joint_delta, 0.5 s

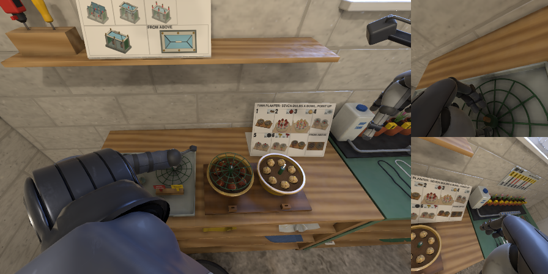R joints 98 20 -70 97 -116 102 -111, 553 -27 539, 0 0 -100, 100 0 0, 96, tips 15 -12 123, 21 106 124, 4 106 125, -13 107 122, -28 104 102. L joints -20 53 -12 103 7 -76 105, 337 502 50, 0 -1 -100, -27 -96 0, 29, tips 15 -25 125, 24 -69 125, 6 -69 126, -10 -40 66, -22 -39 59. Torso joints 924. Base. Head 43 47. Camera 108 54 775, 49 46 -73, 68 -73 0

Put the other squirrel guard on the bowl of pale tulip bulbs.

R500500500501500500500500 L521472478456474520496504t500502500i500498500m500498500r500500500l500500499 B500500500
